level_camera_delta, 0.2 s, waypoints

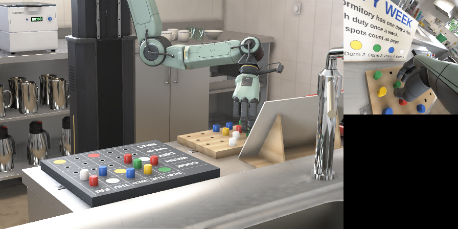R 256 478 1780, 0 100 0, -27 0 -96, 30, tips 19 32 149, 30 80 150, 8 81 150, -14 49 79. Camera 511, 0 24 97, 100 -1 0

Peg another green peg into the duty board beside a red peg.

R500511500500500500489t501506500i500495500m500494500r500500499
